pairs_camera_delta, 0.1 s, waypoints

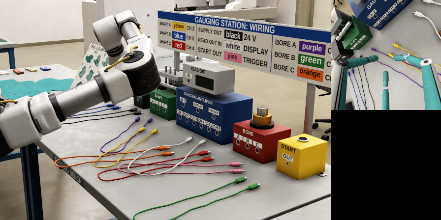R -110 -63 1720, 27 66 70, -44 74 -51, 43, tips 0 -28 200, 24 14 200, -24 14 200. Base. Camera 1447, -1 -96 -28

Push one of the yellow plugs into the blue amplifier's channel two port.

position x=+8 y=+0 z=+0 rotation rx=-0.2 ry=+1.1 rz=-1.3 grip=-1 thumb thumb_x=+0 thumb_y=+0 thumb_z=+0 index index_x=+0 index_y=+0 index_z=+0 middle middle_x=+0 middle_y=+0 middle_z=+0
